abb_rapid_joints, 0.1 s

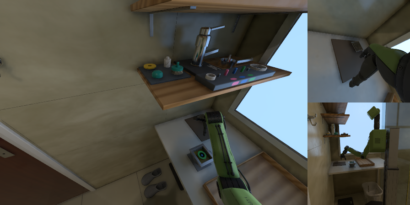R joints 24 21 96 -90 22, 573 -350 101, -7 -11 -99, 89 -46 -1, 62, tips 15 -6 125, 15 99 125, 6 44 74, -10 41 66. Torso joints 734. Base. Camera 136 0 680, 78 1 -63, 1 -100 0
MoveAbsJ [24.1,21.5,96.0,-89.5,21.5], vmax, fine, tool0;
g_MoveTo 62.1;
Set_thumb [15.0,-5.7,124.6];
Set_index [14.9,99.2,125.4];
Set_middle [6.1,43.6,74.2];
Set_ring [-10.1,40.5,65.9];
Set_torso [734.1];
Set_base [0.0,0.0,0.0];

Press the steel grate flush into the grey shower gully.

MoveAbsJ [28.6,21.7,86.6,-84.7,29.8], vmax, fine, tool0;
g_MoveTo 61.9;
Set_thumb [15.1,-5.6,124.7];
Set_index [15.0,99.2,125.4];
Set_middle [6.1,43.7,73.5];
Set_ring [-10.1,40.2,65.3];
